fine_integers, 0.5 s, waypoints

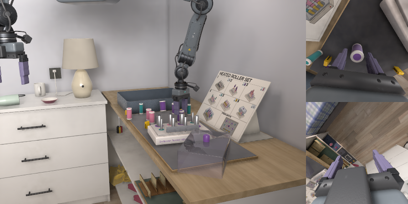R 531 -56 332, 0 0 -100, 0 -100 0, 94. L -118 434 71, 0 0 -100, 87 -49 0, 58. Base. Camera 1366 611 484, -95 -21 -24, -21 98 -1
53138,-5602,33206,31415,-4,-10,9400,-11845,43449,7079,27126,15801,-30,5800,0,0,0

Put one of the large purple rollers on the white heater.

53146,-5606,33209,31416,-3,-7,9400,-11756,43455,6487,27126,15801,-30,0,-2,5,0
